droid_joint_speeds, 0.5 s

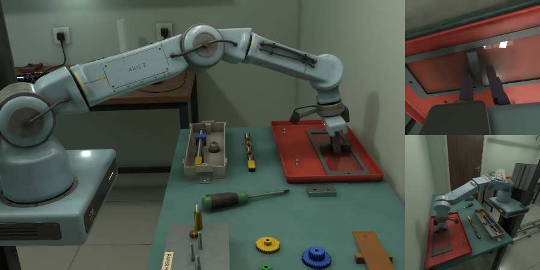R joints -27 72 -23 43 2 69 -7, 761 237 24, 18 0 -98, 0 -100 0, 23. Torso joints 449. Base. Camera 481 -853 498, -6 93 -37, 100 4 -5

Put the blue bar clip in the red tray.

[-0.04, -0.18, -0.01, 0.09, -0.07, 0.16, -0.04, 0.52, 0.000, 0.000, 0.000, 0.000]
